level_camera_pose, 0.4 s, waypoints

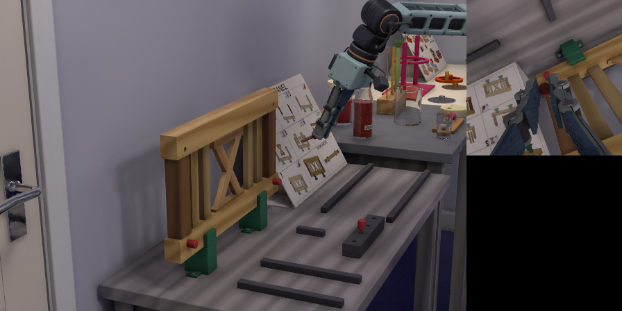R 195 427 1690, -40 90 18, -58 -10 -81, 14. Base. Camera 1419, 0 28 96, 100 2 0
R549607673460590518442490419014 B500500500

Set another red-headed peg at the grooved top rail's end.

R540595679431565533456499410000
